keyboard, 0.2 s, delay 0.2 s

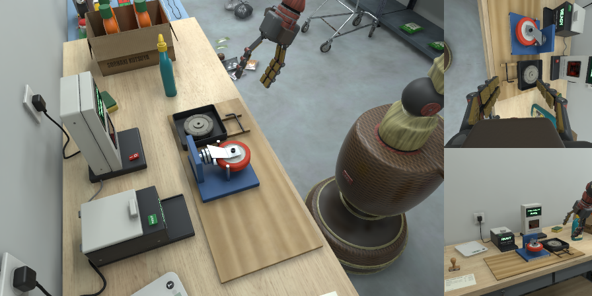R 73 554 738, -45 86 -23, -82 -50 -28, 90. Camera 754, -3 77 64, 100 3 0

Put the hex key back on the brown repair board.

esc
